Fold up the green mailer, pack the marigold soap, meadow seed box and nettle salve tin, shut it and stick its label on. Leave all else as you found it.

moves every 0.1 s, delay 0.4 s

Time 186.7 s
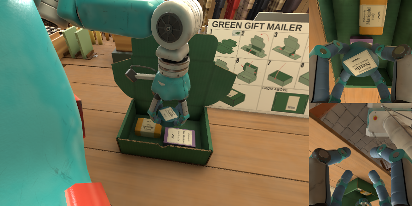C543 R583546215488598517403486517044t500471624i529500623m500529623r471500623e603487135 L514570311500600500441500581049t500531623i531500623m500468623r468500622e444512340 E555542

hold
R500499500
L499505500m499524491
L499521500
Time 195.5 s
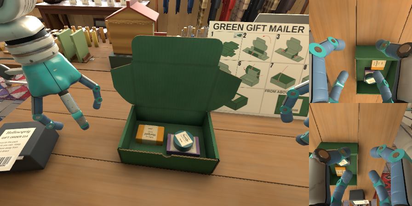C543 R559546283480598501426486435044t500471624i529500623m500529623r471500623e633487249 L458557299514599499435510576065t500539623i539500623m500461623r461500623e384506271 E504542

hold
R499499500
L499499499
Re499510497
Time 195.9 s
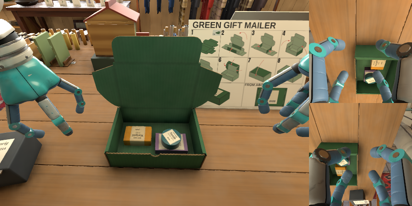C543 R555546287480598500430486430044t500471624i529500623m500529623r471500623e631487257 L453557296514599500431510571065t500539623i539500623m500461623r461500623e381506263 E500542

Re498523492
Re495530490
Re494530490
R499498500e492530490
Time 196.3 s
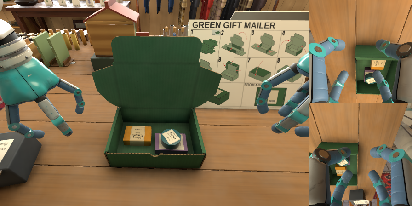C543 R554546287480598500430486430044t500471624i529500623m500529623r471500623e631487258 L453557296514599500431510571065t500539623i539500623m500461623r461500623e381506263 E500542

Re490531489
R500499499e491525491
Re495513495
hold
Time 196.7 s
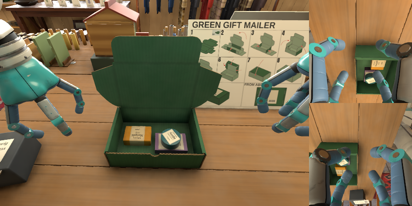C543 R555546287480598500430485430044t500471624i529500623m500529623r471500623e629498254 L453557296514599500431510571065t500539623i539500623m500461623r461500623e381506263 E500542

hold
L500499499
hold
R493492506500500503500 L500495511500500494500t500492500i492500500m500508500r508500500
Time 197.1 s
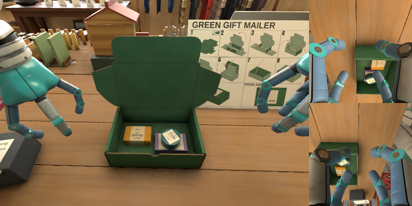C543 R554547287480598500430485430044t500471624i529500623m500529623r471500623e626508250 L453557296514599500431510571065t500539623i539500623m500461623r461500623e381506263 E500542

R481481518500500510500 L500488534500501485500t500498500i497500500m500503500r503500500
R472474527501501514500 L499483551500501478500t500492499i488500498m500512498r512500498
R469471531501501515500 L499481556500501475500t500495500i495500500m500505500r505500500
R471472531500501516500 L500481555500501475500m500504500
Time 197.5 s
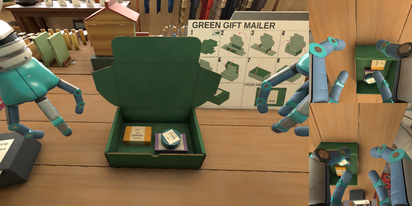C543 R554546287479598500430485430044t500471624i529500623m500529623r471500623e626508250 L453557297515599500431510572065t500539623i539500623m500461623r461500623e381506263 E500542

R473473531500500516500 L500481554500501475500t500499500i498500500m500502500r502500500
R479476535501500516500 L501485542501500480500t500492497i487500496m500513496r513500496
R486480540501501516500 L500492520t500498500i497500500m500503500r503500500
R492484543500501515500 L500497503500500498500t500493498i491500497m500509497r509500497
